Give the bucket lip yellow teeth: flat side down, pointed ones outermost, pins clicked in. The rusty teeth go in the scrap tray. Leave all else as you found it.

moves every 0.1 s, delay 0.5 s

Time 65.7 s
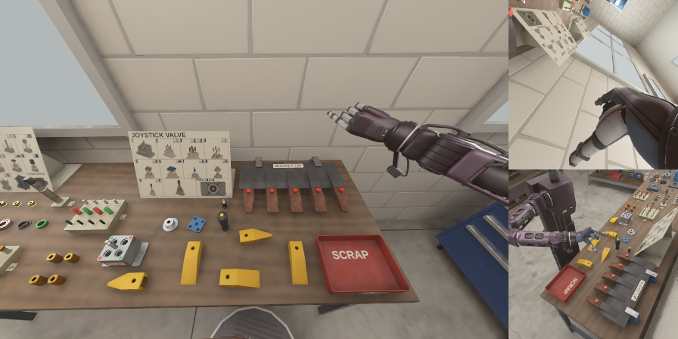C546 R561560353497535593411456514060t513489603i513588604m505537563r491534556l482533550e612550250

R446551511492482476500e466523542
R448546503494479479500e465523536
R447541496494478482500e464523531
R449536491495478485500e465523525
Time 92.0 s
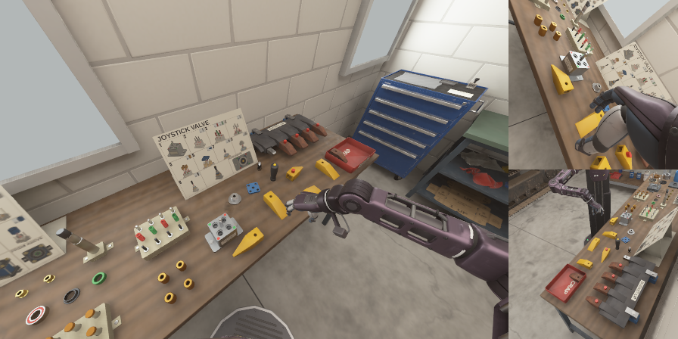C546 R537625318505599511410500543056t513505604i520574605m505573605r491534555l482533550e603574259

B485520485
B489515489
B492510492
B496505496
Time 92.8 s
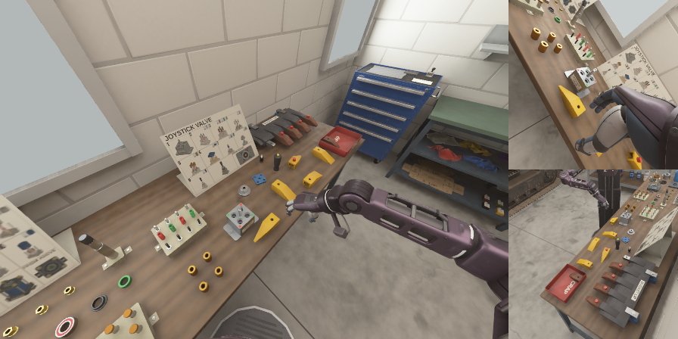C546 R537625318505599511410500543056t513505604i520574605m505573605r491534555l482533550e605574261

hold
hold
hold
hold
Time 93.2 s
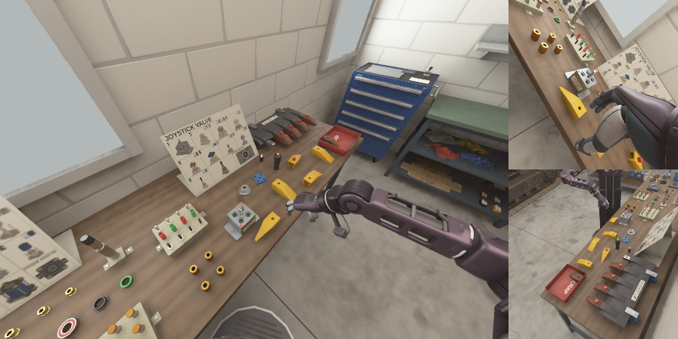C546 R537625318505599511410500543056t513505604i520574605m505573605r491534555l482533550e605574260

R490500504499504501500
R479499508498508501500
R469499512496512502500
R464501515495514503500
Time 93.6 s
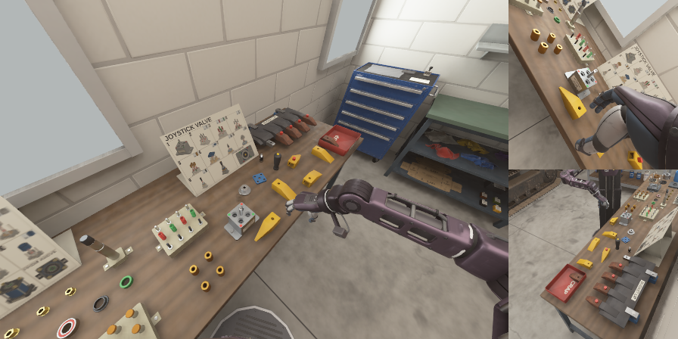C546 R537625318505599511410500543056t513505604i520574605m505573605r491534555l482533550e605574261

R462509516496515503500
R466519514497514503500
R476533509497510502500
R486543504499506501500
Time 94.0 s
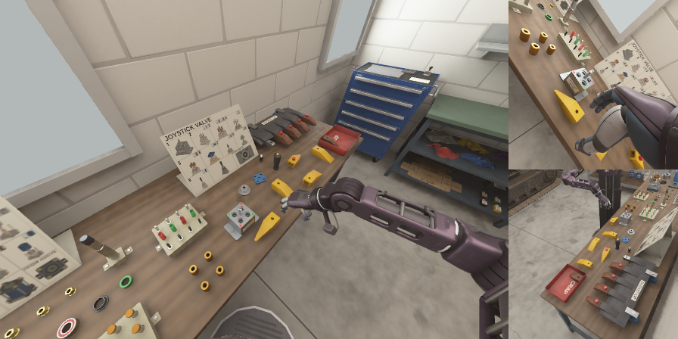C546 R531625321505600508414500550056t513505604i520574605m505573605r491534555l482533550e602576264

R493540501500502501500
R497529499
R499516499
hold
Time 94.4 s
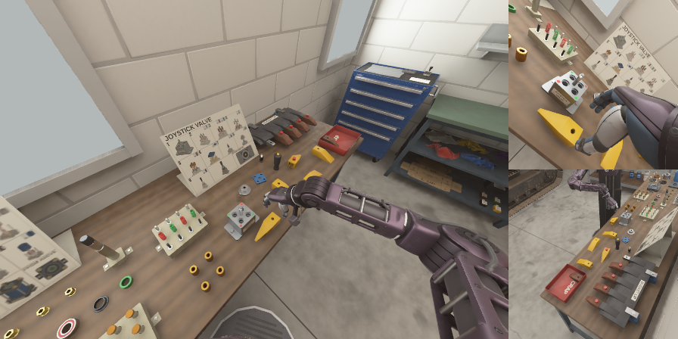C546 R517631327501600501426500567056t513505604i520574605m505573605r491534555l482533550e591582274

hold
hold
hold
hold
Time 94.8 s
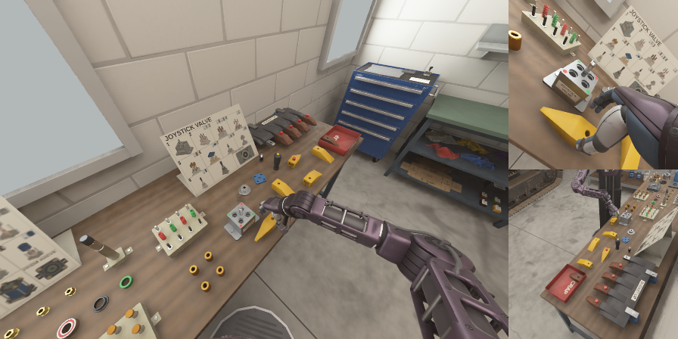C546 R514646327500600500428500570056t513505604i520574605m505573605r491534555l482533550e585592274

R500499500
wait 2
R499500500
hold
R499501499
R498509499
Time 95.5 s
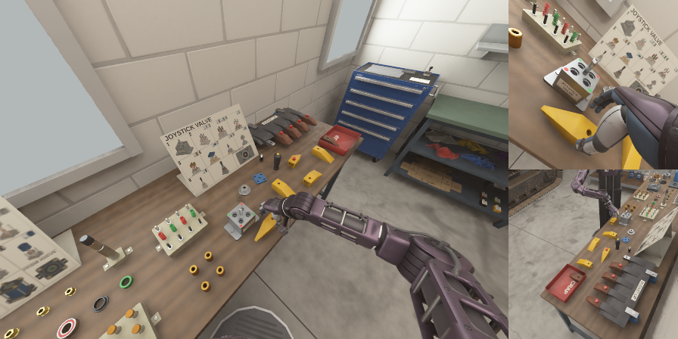C546 R515646328500600500428500569056t513505604i520574605m505573605r491534555l482533550e585592273

R498518498e497505499
R498524498500499500500
R499525499t500506500i500496500m500495500
R499522499
R499516500t500506500i500496500m500495500
R499508499t500505500i500495500m500495500
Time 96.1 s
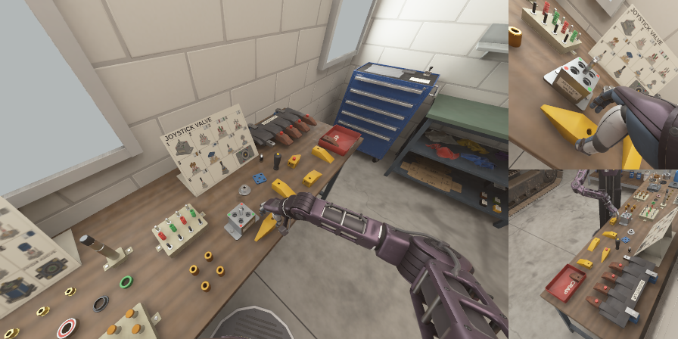C546 R515648328500600500428500569056t513505604i520574605m505573605r491534555l482533550e585593273

R499502499t500504500m500495500
Rt500504500i500495500m500499500
Rt500499500i500500499
Rt501515498i499493499m500491498r500500499
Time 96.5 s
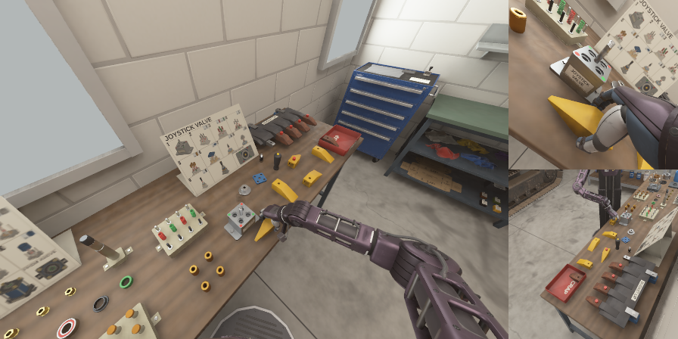C546 R515659327500600500427500569048t513510604i520570605m505569605r491534555l482533550e582597272

Rt503531491i499485497m500483495r500500497l500500498
Rt504541483i498478495m499477492l501500498
hold
Rt505542481i498477494m499476491r500500498l501501498
Rr500500498
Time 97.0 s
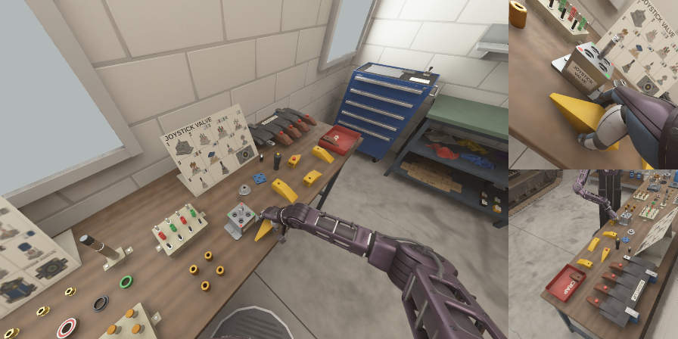C546 R514660327499600500427499569041t513514604i520567605m505567606r491534555l482533550e582597272

Rr500500498l500500498
hold
Rr500500498l500500498
hold
R499500500
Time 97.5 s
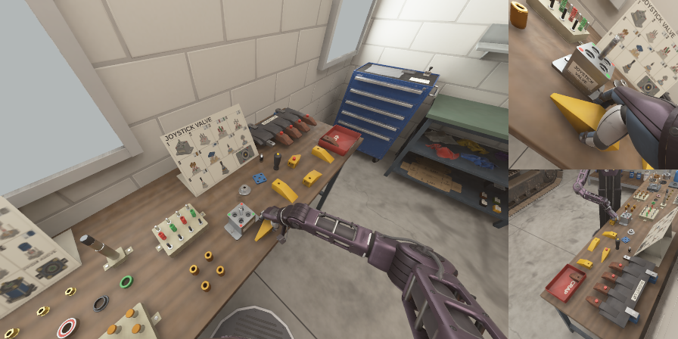C546 R514660327499600500427499569037t512516604i520565605m504566605r492534552l482534547e582597272

R501490500t504541481r500501498l500501499
R502477500499499500500
R502461501500498501500
R503449500500498501500
R504444500499498501500
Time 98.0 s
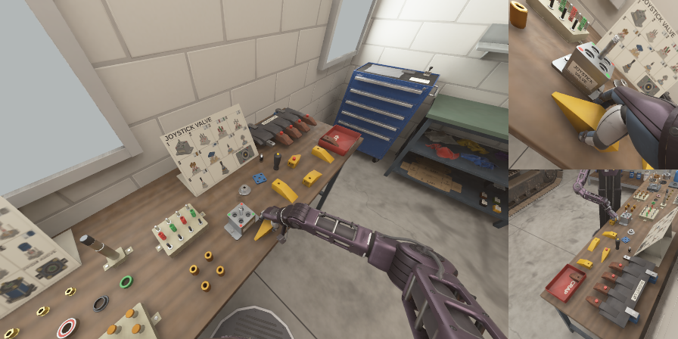C546 R514660327499600500427500569037t513516604i520566605m503566605r492534550l482534544e582597272

R504446500499498501500
R504449501499498501500t503541481m501477491r500501499l500500499
R503450501499498501500e509472506
R503460500499498500500e507475505
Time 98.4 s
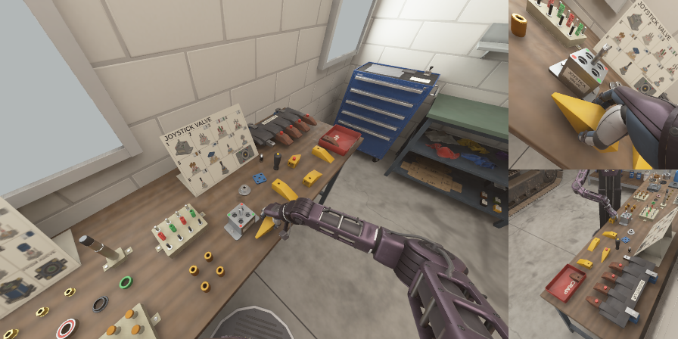C546 R516652327499600499426500568037t514516605i520565605m503565605r492535548l482535544e585593272

R501471499499498500500e504484503
R500484499e502492501
R499493500e501497500
Re501499500
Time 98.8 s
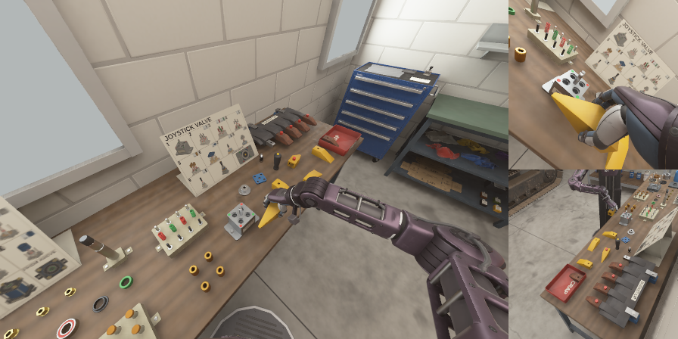C546 R518630328498600498425500566037t513516605i520565605m504565605r492535548l482535543e590582274

hold
hold
hold
hold
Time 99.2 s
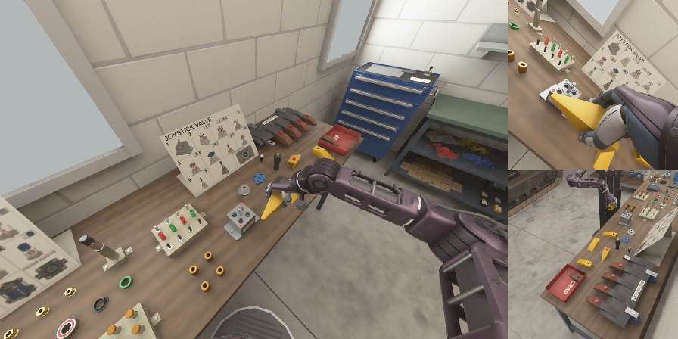C546 R519618328497600496423500564037t513516604i520565605m504566605r492536547l482535543e592575276

hold
R498498498
hold
hold
hold
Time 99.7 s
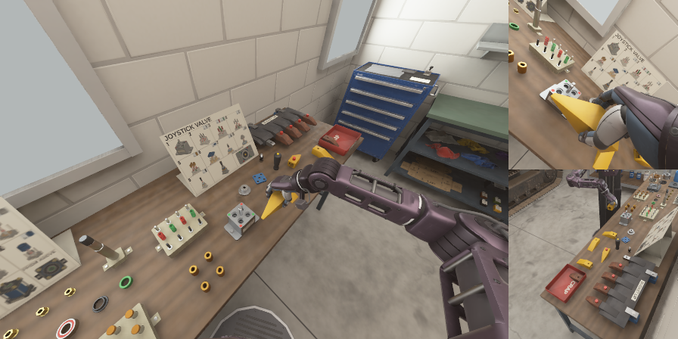C546 R519617328497600496423500564037t513516604i520565605m504566605r492536547l482535543e592575276

B501499501
B503495505
B506490510
B509484516
B513478521
B516473526
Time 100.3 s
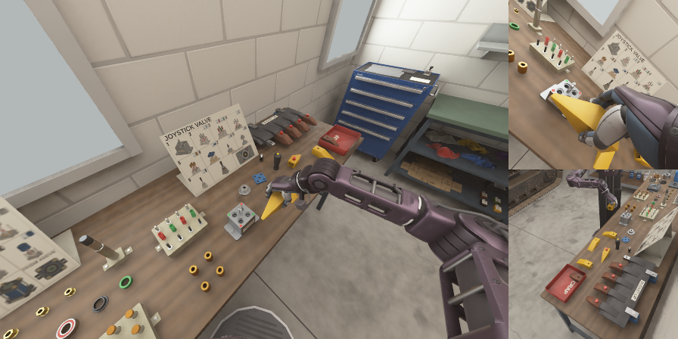C546 R519618328497600496423500564037t513516604i520565605m504566605r492536547l482535543e592575276

B519469530
B522465535
B525460540
B528456544
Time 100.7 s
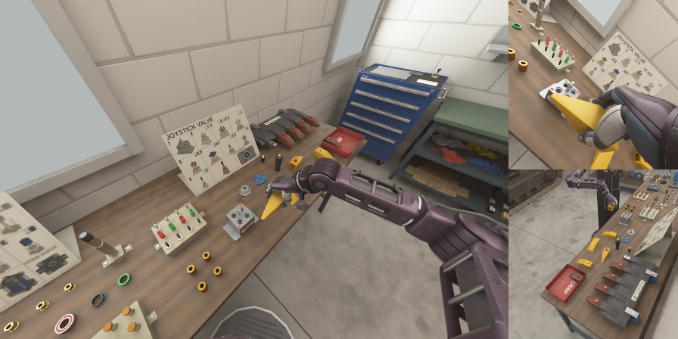C546 R519618328498600496423500564037t513516604i520565605m504566605r492536547l482535543e593575276

B530453547
Rt502542481i497477494 B532449550
B534446553
B536445556
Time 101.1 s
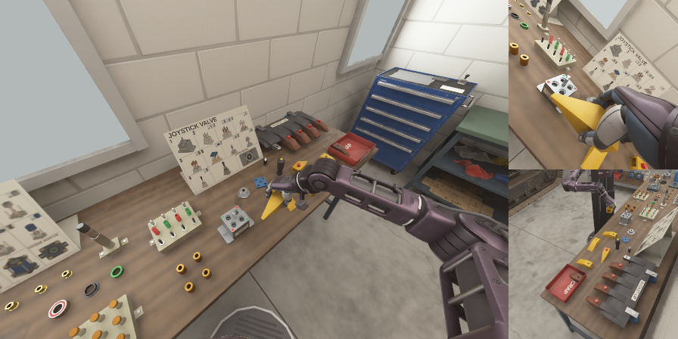C546 R519618328498600496423500564037t513516604i520565605m504566605r492536547l482535543e591575274

B538442559
B539440560
B539440560
B540439562
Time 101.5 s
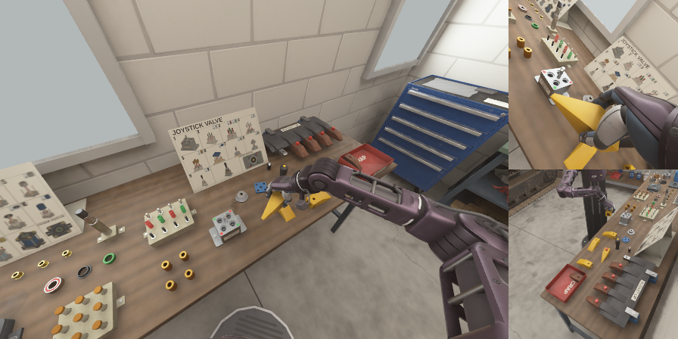C546 R519618328498600496423500564037t512516604i520565605m504566605r492536547l482535543e590575273

B540439562
Rt506542481 B541439562
B539440560
B538441559
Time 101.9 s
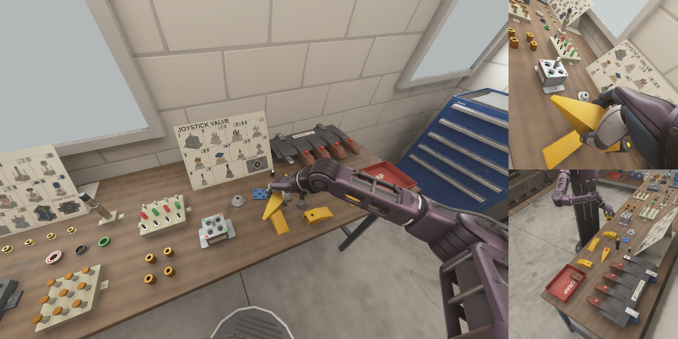C546 R519618328497600496423500564037t510516604i519565605m504566605r492536547l482535543e590575273

B537443557
B536445555
B535446554
B532450550
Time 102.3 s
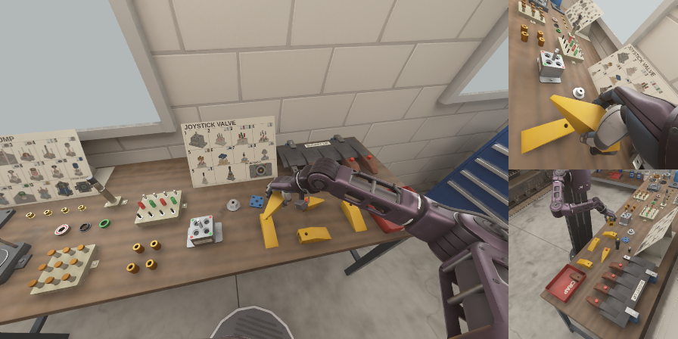C546 R519618328497600496423500564037t511516604i519565605m504566605r492536547l482535543e589575273

B529453547
B527457543
B525461539
B522465534
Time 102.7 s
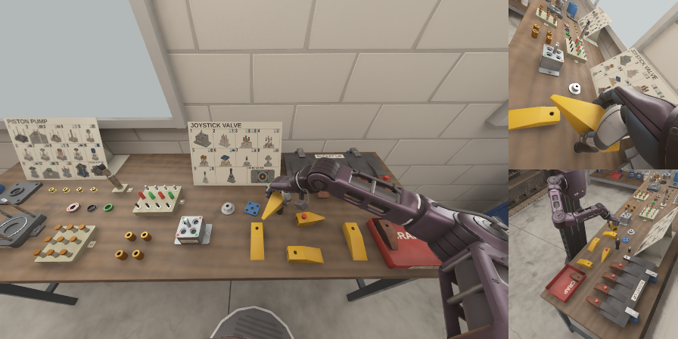C546 R519618328497600496423500564037t511516604i519565605m504566605r492536547l482535543e590575273

B518470530
B515475525
B513479521
B509484515
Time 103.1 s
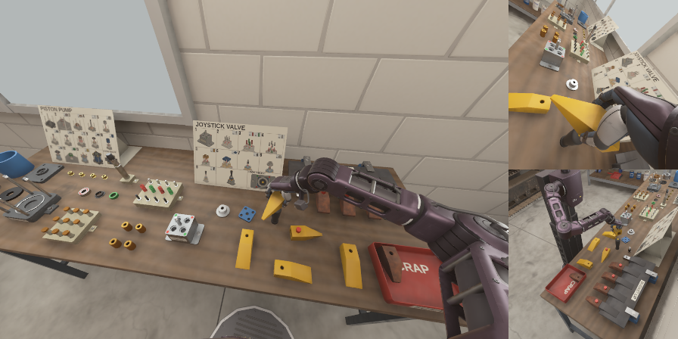C546 R518618328497600496423500564037t511516604i519565605m504566605r492536547l482535543e590575274

Rt507542481 B506490510
hold
hold
hold
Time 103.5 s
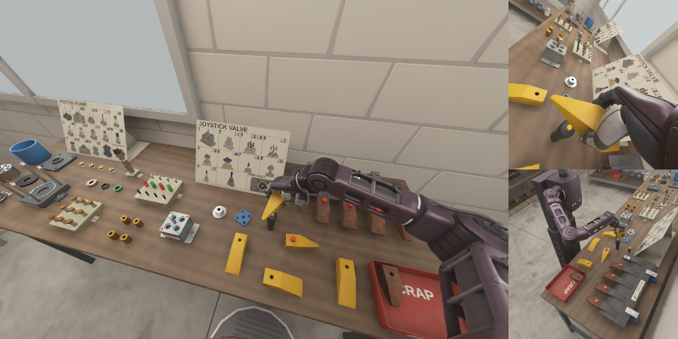C546 R518618327497600496423500564037t511516604i519565605m504566605r492536547l482535543e591575275

hold
hold
R508501500499497501500
R515506500497493503500
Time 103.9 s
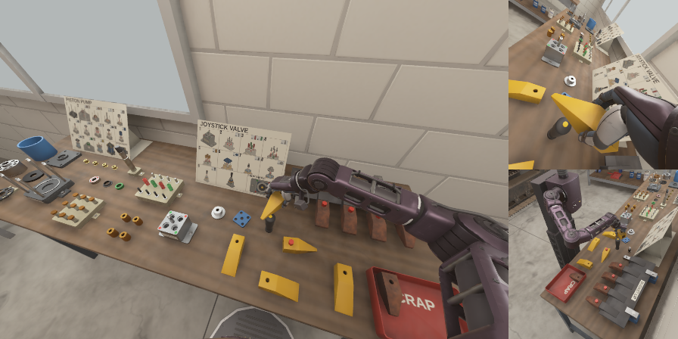C546 R518618327497600496423500564037t513516605i519565605m504565605r492536547l482535543e591575276

R524512501495490504500t503542480m501477492
R529517501493488504500
R530524502493488504500
R527532501494489504500
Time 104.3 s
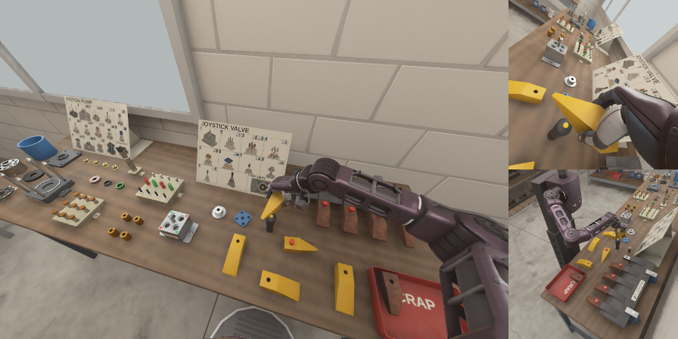C546 R519618328497600496423500563037t514516605i519565605m504565605r492536547l482535543e592575276

R518539501496492503500
R509541500498495501500
R503536499
R500524499
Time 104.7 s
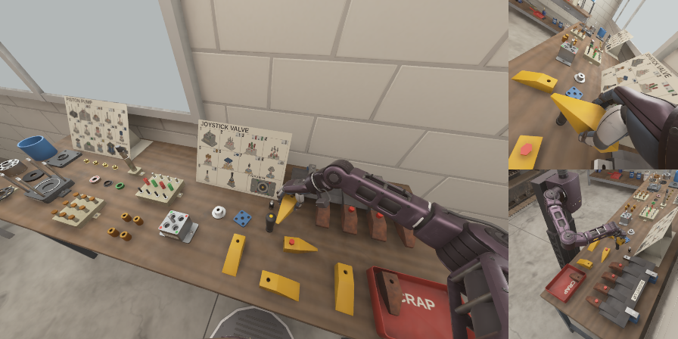C546 R530625328493599487414500551037t513516604i520565605m505566606r492536547l482535543e595577272

R499511499
hold
R499497499
hold
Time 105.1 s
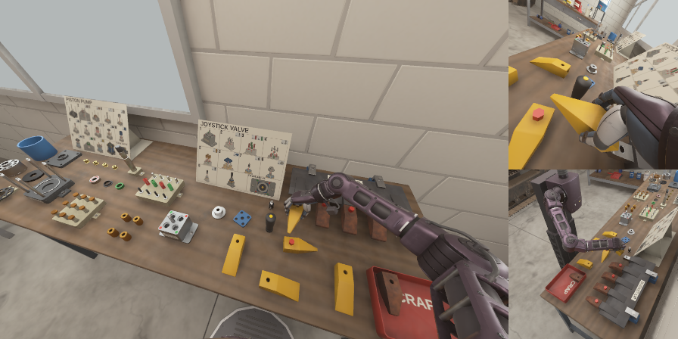C546 R538645328490598480409500541037t512516604i520565605m505566606r492536547l482535543e590588271

hold
hold
R499496499
hold
hold
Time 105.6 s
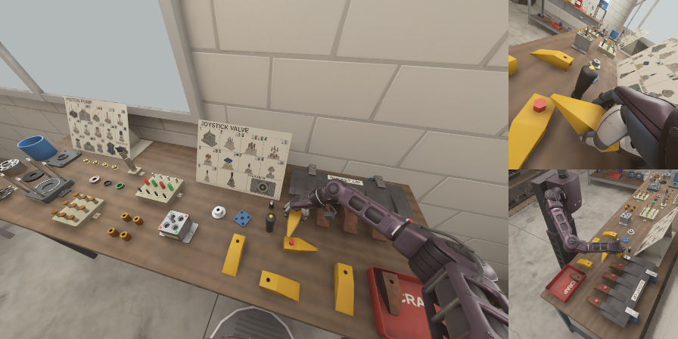C546 R538648328491598481409500541037t512516604i520565605m505566606r492536547l482535543e589589271

hold
R499495504500502500500
R500495509500504500500
R500495510
R499495508500502500500
R499496506
